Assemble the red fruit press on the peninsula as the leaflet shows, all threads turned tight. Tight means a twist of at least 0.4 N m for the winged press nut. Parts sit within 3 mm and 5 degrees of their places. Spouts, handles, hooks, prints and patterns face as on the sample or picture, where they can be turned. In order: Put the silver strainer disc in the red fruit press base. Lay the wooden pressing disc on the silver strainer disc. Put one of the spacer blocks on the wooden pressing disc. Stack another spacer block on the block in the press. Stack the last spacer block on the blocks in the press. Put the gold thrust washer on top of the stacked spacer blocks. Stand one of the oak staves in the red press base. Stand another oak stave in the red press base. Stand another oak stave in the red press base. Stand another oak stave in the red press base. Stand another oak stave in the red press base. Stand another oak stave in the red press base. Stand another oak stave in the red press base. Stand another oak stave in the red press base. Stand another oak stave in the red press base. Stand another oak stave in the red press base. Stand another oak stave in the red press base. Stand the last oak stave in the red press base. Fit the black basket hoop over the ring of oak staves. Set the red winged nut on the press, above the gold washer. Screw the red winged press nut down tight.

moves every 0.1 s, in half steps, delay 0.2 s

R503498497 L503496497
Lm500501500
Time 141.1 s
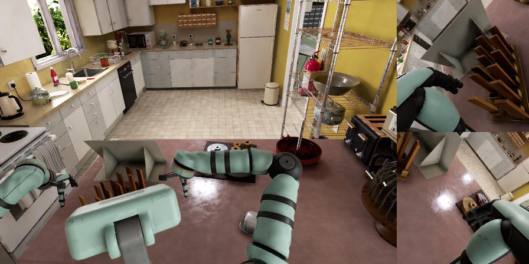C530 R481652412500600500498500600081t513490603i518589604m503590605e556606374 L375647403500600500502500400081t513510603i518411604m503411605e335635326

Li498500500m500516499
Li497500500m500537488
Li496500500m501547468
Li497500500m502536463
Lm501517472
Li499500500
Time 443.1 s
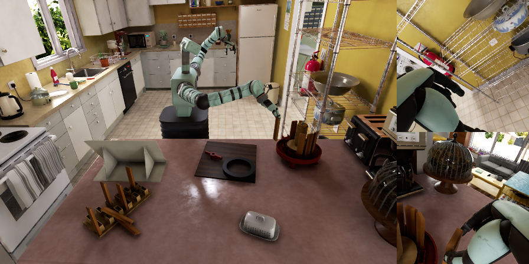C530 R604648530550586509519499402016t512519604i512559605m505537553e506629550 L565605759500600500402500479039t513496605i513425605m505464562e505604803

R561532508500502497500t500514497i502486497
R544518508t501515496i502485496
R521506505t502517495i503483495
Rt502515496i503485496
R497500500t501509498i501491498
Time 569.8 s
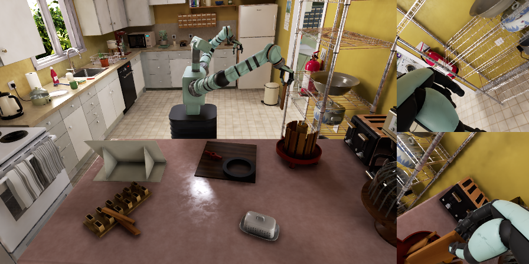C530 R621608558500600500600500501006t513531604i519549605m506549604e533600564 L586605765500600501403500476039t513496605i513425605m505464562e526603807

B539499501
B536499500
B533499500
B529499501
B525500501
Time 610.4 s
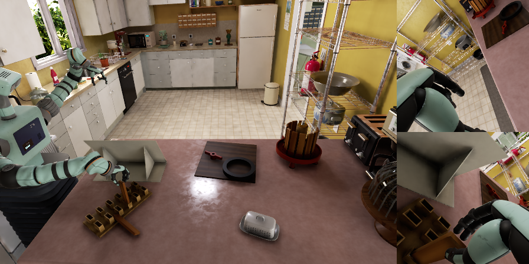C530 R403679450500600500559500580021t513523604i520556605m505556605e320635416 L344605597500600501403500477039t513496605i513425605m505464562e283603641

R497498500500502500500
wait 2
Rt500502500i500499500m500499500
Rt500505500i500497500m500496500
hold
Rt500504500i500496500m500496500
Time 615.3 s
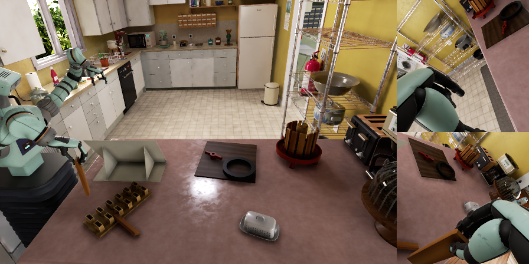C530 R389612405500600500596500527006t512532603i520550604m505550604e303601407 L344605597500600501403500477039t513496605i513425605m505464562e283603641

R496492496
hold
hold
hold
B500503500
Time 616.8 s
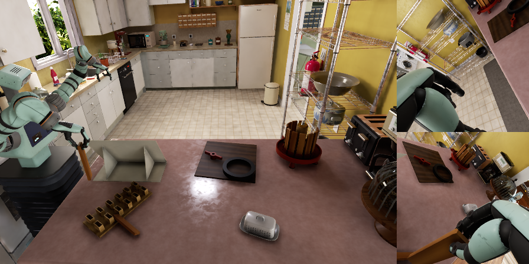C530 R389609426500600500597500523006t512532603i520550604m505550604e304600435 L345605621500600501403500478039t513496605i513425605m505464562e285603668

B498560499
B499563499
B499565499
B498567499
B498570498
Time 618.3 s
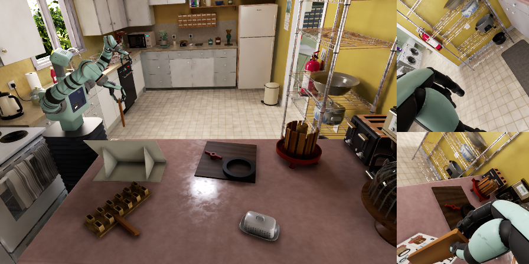C530 R393609535500600500598500521006t512532603i520550604m505550604e309600546 L353605731500600501402500479039t513496605i513425605m505464562e293603779

B499556498
B498552499
B498548499
B499544499
B499538499
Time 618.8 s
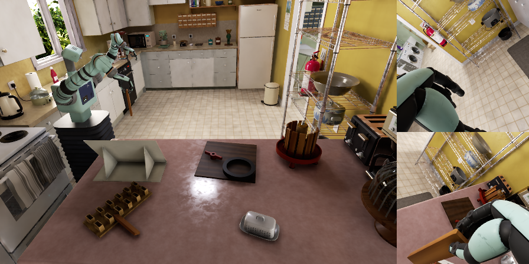C530 R395609567500600500598500521006t513531604i520550604m505549604e310600576 L355606762500600500402500480039t513496605i513425605m505464562e296603809

B499532500
B500527500
B500522500
B499516499
B499509499
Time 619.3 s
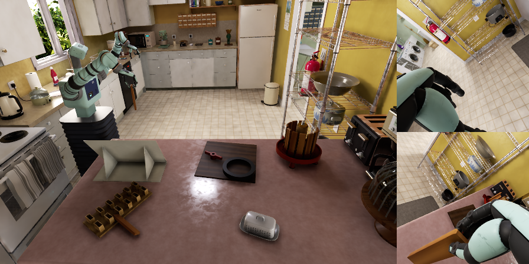C530 R396609585500600500598500520006t513531604i520550604m505549604e311600593 L357605781500600500402500480039t513496605i513425605m505464562e298603826

hold
B502501500
B506500500
B510500500
B514500501
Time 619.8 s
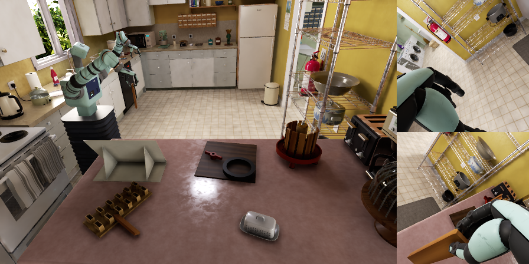C530 R395609587500600500598500520006t513531604i520550604m505549604e312600595 L357605783500600501402500480039t513496605i513425605m505464562e299603828

B518500501
B521499500
B525499500
B529500500
B533500501
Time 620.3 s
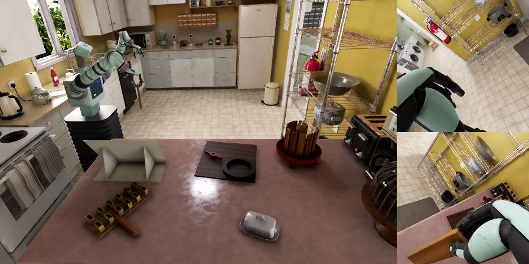C530 R406609587500600500598500520006t513531604i520550604m505549604e323600594 L367606783500600500402500480039t513496605i513425605m505464562e309603827

B537500502
B541500502
B543499500
B546498499
R516500490 B548498499
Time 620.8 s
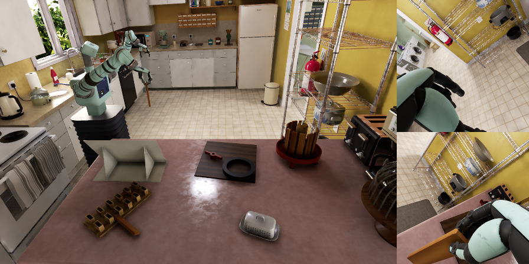C530 R423608588501600500598499521006t513531604i520550604m505549604e347601595 L384605783501600500402501479039t513496605i513425605m505464562e333603824

R511490500 B550498500
R510490504499500499500 B552499500
R510494499 B555499500
B558499501
B561499501
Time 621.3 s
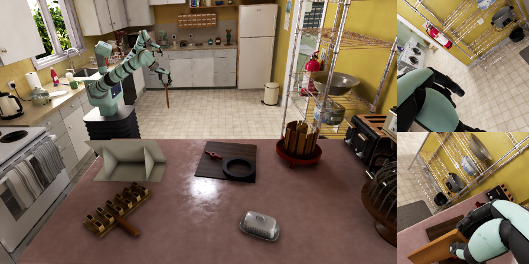C530 R452608583501600500598499521006t513531604i520550604m505549604e376600593 L412605779500600500402500479039t513496605i513425605m505464562e361603821

R517502486 B563499501
B564499501
B565499501
B566500500
B569500502
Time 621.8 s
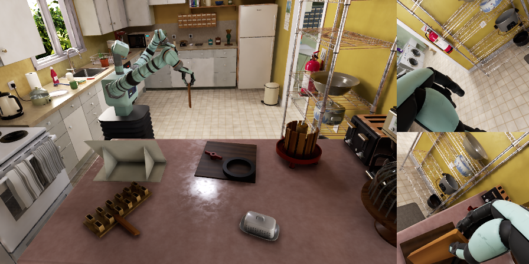C530 R488609579500600500598500521006t513531604i520550604m505549604e411600590 L448605775500600501402500479039t513496605i513425605m505464562e395603818

B570499502
R486502483 B569497502
R483502491 B568496501
R483500502 B568497501
B568498501
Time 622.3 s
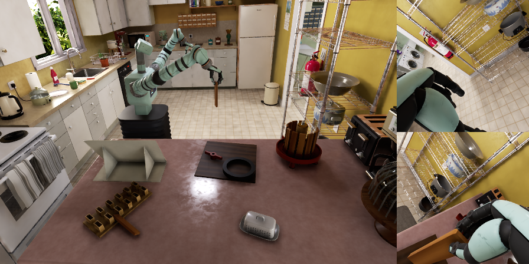C530 R528609576500600500598500521006t513531604i520550604m505549604e446600582 L487605772500600501402500479039t513496605i513425605m505464562e431603815

B568499501
B567499501
B567499501
B566499501
B564499501
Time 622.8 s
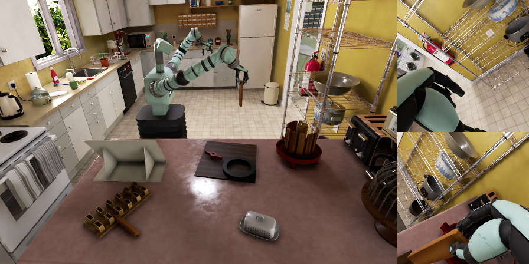C530 R565609574500600500598500522006t513531604i520550604m505549604e484600578 L523605769500600500402500478039t513496605i513425605m505464562e468603811

B563500501
B561500501
B559499501
B557499501
B555499500
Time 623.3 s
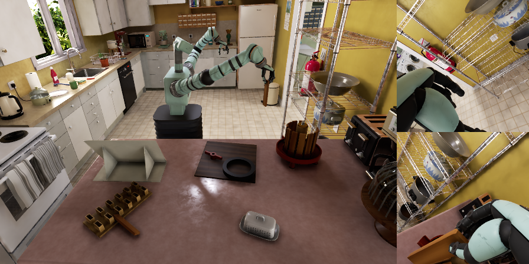C530 R601608571500600500598500522006t513531604i520550604m505549604e518600575 L558605766500600501402500478039t513496605i513425605m505464562e501603809

B553499500
B550499501
B547499501
B544499500
R493500498500500500500 B540500500
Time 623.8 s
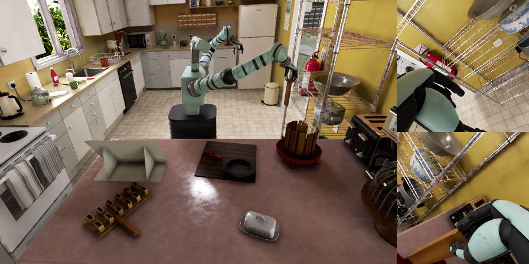C530 R630609568500600500597500522006t513531604i520550604m505549604e547600573 L587605763500600501402500478039t513496605i513425605m505464562e530603806

B537500501
B534499501
B530499500
B527500500
B523500500
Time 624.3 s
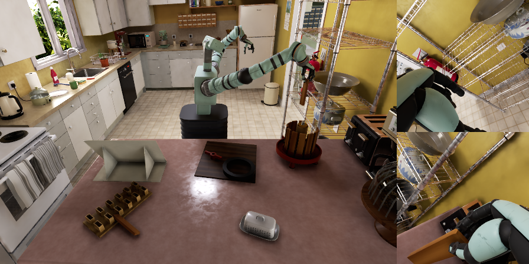C530 R651608567500600500597500523006t513531604i520550604m505549604e567600571 L608605762500600500403500478039t513496605i513425605m505464562e549603804

B519499500
B516499500
B512500500
B507500500
B503500500
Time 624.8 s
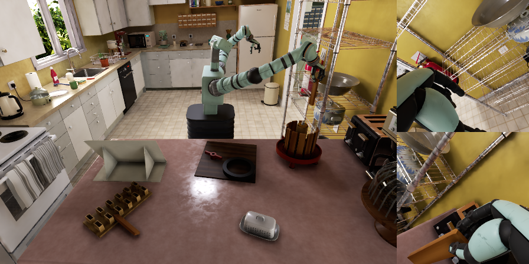C530 R662608566500600500597500523006t513531604i520550604m505549604e577600570 L619605761500600501403500478039t513496605i513425605m505464562e560603804

hold
hold
hold
hold
R497520491
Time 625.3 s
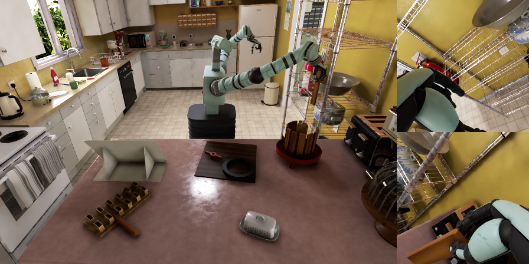C530 R663608566500600500597500522006t513531604i520550604m505549604e578600570 L619605761500600501403500478039t513496605i513425605m505464562e561603804

R493538487
R492558480500502500500
R492576474
R491586473
R491590473503502500500
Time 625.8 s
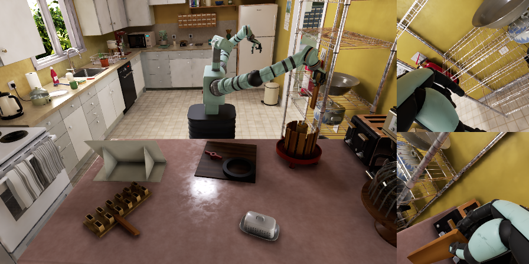C530 R663618563500600499598500522006t513531604i520550604m505549604e574606563 L620605761500600501403500478039t513496605i513425605m505464562e561603804

R491592470
R491592470500502500500
R492590469t501514495i498491497m500492497e488524487
R494586464
R498574452501502501500
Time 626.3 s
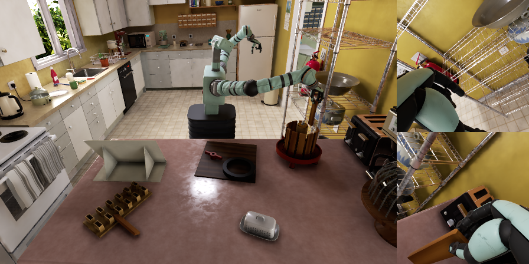C530 R661643556500600499598500520006t513531604i520549604m505549604e567616556 L620605761500600501403500478039t513496605i513425605m505464562e560603804

R503556439
R506536445
R504520458
R499508476
R497504491
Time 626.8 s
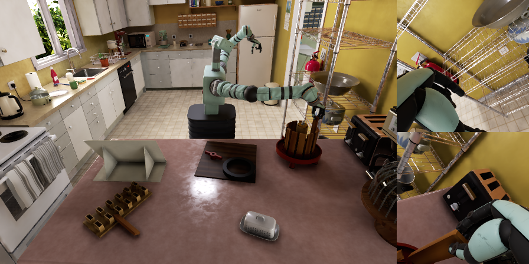C530 R662658543499600500598501519006t512531604i519549604m505549604e571623557 L620605761500600501403500478039t513496605i513425605m505464562e561603804

hold
hold
hold
hold
R499502496
R500506494
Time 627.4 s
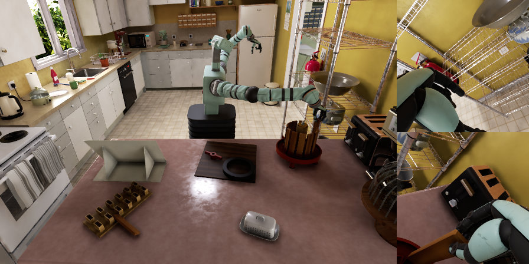C530 R662659541499600500598501519006t512531604i519549604m505549604e571623557 L620605761500600501403500478039t513496605i513425605m505464562e561603804

R500506494
hold
hold
R485502493500500497500
R473502489
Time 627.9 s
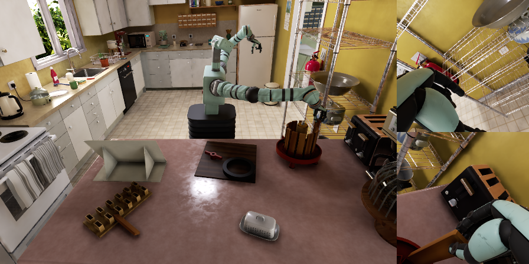C530 R662659541499600500598501519006t512531604i519549604m505549604e572624557 L620605761500600501403500478039t513496605i513425605m505464562e561603804

R478508491500498497500
R490518496
R497526497
R500530497
R499530496
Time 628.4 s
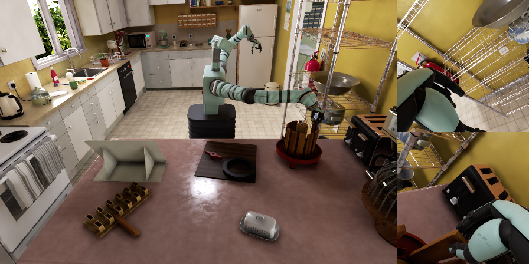C530 R659662540501600500598499520006t512531604i519549604m505549604e566625554 L620605761500600501403500478039t513496605i513425605m505464562e561603804

R497530497
R497520497
hold
hold
Rt501511496i499494498m500495497
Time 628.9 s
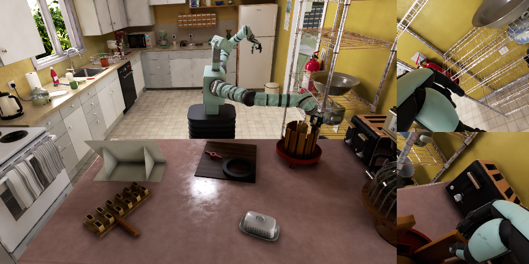C530 R659668540501600500598499520006t512531604i519549604m505549604e566627553 L620605761500600501403500478039t513496605i513425605m505464562e561603804

R499500499t500504499i500498499m500498499
Rt500499500i500501500m500501500
Rt500499500i500501500m500501500
Rt500498500i500502500m500502500
Rt500498500i500502500m500502500
Rt500495500i500505500m500505500
hold
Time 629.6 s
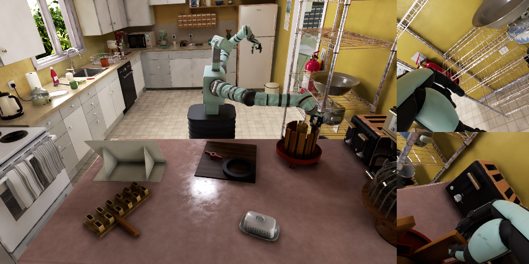C530 R659667540501600500598499520011t512528604i519551604m505551605e566627553 L620605761500600501403500478039t513496605i513425605m505464562e561603804

Rt500496500
R499496496i501502501m500502501
R499482496
R497466497t501499500
R497450497
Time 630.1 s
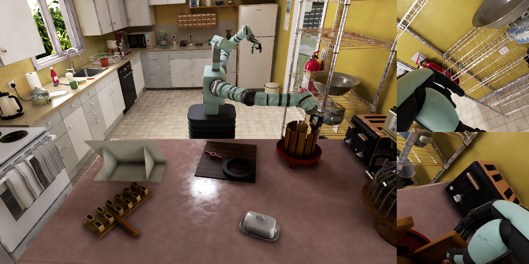C530 R659665540501600500598499520021t512523604i520556605m505556605e567626554 L620605761500600501403500478039t513496605i513425605m505464562e561603804

R497446497
R497456497e510470510
R499470496
R499486496
hold
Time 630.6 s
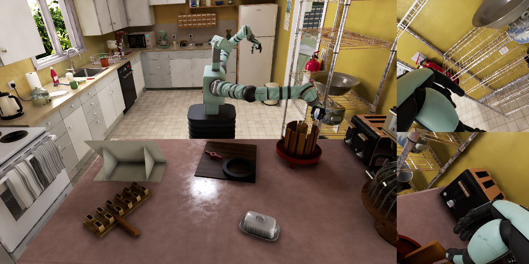C530 R659653540501600500598499520021t513522604i520556606m505556605e568621555 L620605761500600501403500478039t513496605i513425605m505464562e561603804

hold
hold
Ri500501500
Rt499494501i499508501m500495496
Rt499483502i497519502m499484484
R497502497t500473500i496527499m500480468
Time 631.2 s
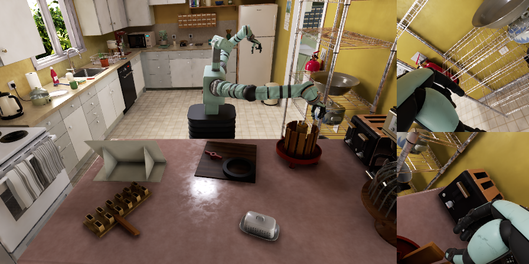C530 R659652540501600500598499520022t513522604i520557606m505556605e568620555 L620605761500600501403500478039t513496605i513425605m505464562e561603804

Rt501473498i496525497m501486466
Rt501481497i495515496m501496474
hold
Rm500501494
Ri499501500m500500498
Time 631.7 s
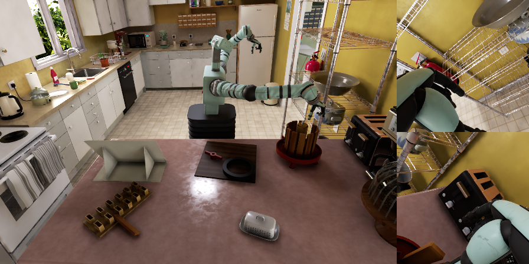C530 R659652540501600500598499520058t513492604i514588604m505536566e568620555 L620605761500600501403500478039t513496605i513425605m505464562e561603804

hold
hold
hold
R497482497
R497462497t500501500i500499500
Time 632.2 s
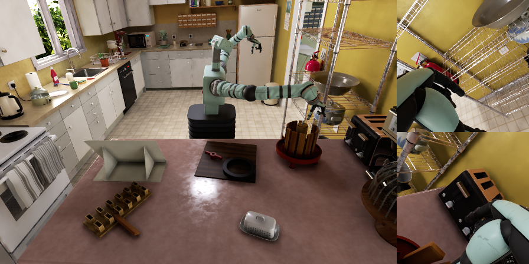C530 R659652540501600500598499520061t513489603i513589604m505537563e568620555 L620605761500600501403500478039t513496605i513425605m505464562e561603804

R499458499
R499462499t500503501i500498501
R499472496i500498501
R499484496t500504501i500496501
R497494497i500496501
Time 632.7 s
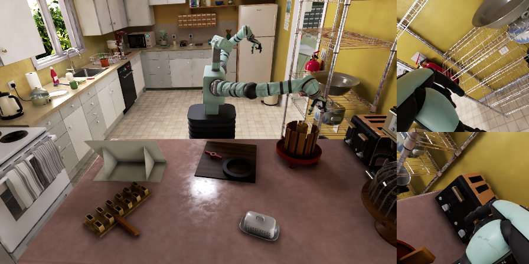C530 R659643540501600500598499520059t513491604i513588604m505537563e570617557 L620605761500600501403500478039t513496605i513425605m505464562e561603804

R497496497t500504500i500496500
Rt500503501i500497501
R499498496t500509501i500492501m500500498
R499498496t500504500i500496500m500500499
R499498499t500503500i500497500
